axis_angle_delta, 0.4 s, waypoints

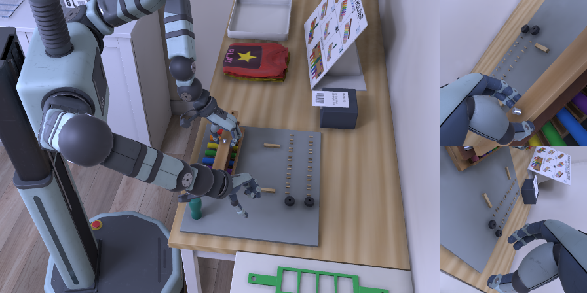R 482 -310 937, 46 -27 -85, 50 87 0, 51, tips 13 8 105, 20 71 105, 5 71 105, -8 34 56. L 448 -20 867, 0 0 -100, -96 28 0, 27, tips 12 -18 104, 20 -58 105, 5 -59 105, -8 -36 47. Base. Camera 379 -1062 1908, 4 70 -71, 100 -9 -4

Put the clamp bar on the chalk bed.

right position: 0.0 0.0 0.0; rotation: -0.30 0.03 0.95 0.5; gripper: 5.1; thumb: 0.0 0.1 0.0; index: -0.1 0.0 0.0; middle: 0.0 0.0 0.0; ring: 0.0 0.0 -0.1
left position: 0.2 0.1 -0.9; gripper: 1.3; thumb: 0.1 -1.4 -0.3; index: -0.1 0.8 -0.1; middle: 0.0 0.6 -0.2; ring: 0.0 0.0 0.0
base: 0.0 0.0 0.0
